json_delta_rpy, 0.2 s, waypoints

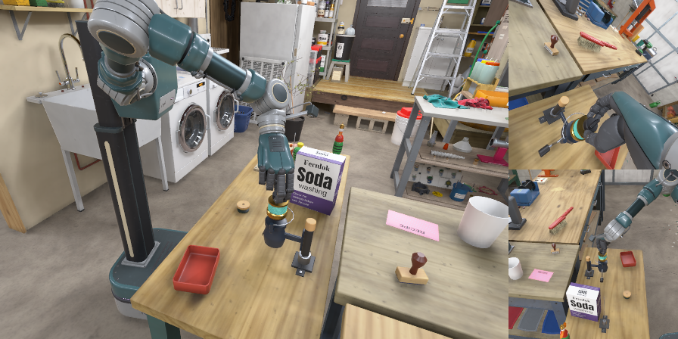R 538 -370 193, 0 1 -100, 30 -96 -1, 21, tips 15 29 124, 24 65 125, 6 66 125, -10 40 63, -21 39 57. Camera 539 -923 558, -10 87 -49, 99 14 5

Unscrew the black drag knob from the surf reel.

{"arm": {"position": {"x": -0.3, "y": -0.8, "z": 0.3}, "rotation": {"roll": -0.3, "pitch": -0.3, "yaw": 6.0}, "grip": 0.06, "thumb": {"thumb_x": 5.1, "thumb_y": 39.7, "thumb_z": -19.7}, "index": {"index_x": -2.8, "index_y": -21.0, "index_z": -8.0}, "middle": {"middle_x": -0.2, "middle_y": -20.8, "middle_z": -9.9}, "ring": {"ring_x": 0.0, "ring_y": 0.1, "ring_z": -2.4}, "little": {"little_x": 0.9, "little_y": 0.0, "little_z": -1.5}}}
